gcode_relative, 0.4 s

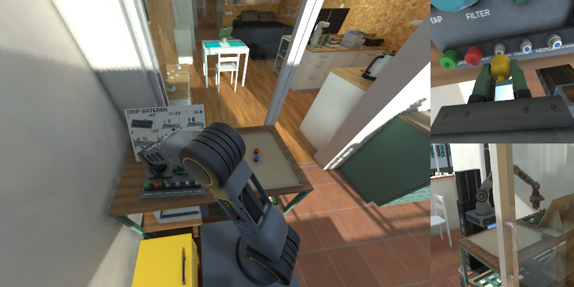R 373 345 97, 1 0 -100, -5 -100 0, 27. Base. Head -7 47. Camera 19 157 693, 68 -8 -73, -12 -99 0

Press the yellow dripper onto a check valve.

G91 G1 X-0.8 Y2.9 Z-13.0 A0.1 B0.0 C-0.6 S0.0
